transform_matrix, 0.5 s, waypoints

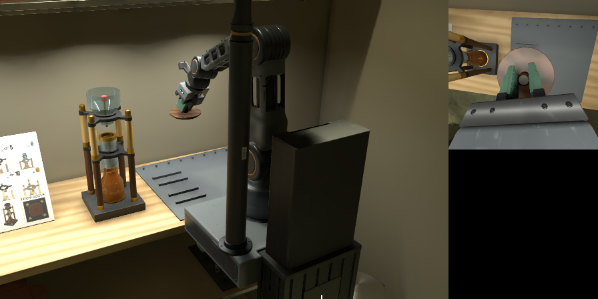R 492 33 332, 55 12 -82, 22 -98 1, 21. Base. Camera -929 735 880, 78 -47 -41, -51 -86 2
matrix: 0.804 0.215 0.554 0.492 0.182 -0.977 0.115 0.033 0.566 0.008 -0.825 0.332; gripper: 0.021
base: 0.000 0.000 0.000

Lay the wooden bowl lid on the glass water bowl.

matrix: 0.749 0.412 0.519 0.508 0.338 -0.911 0.236 0.179 0.570 -0.002 -0.822 0.460; gripper: 0.000
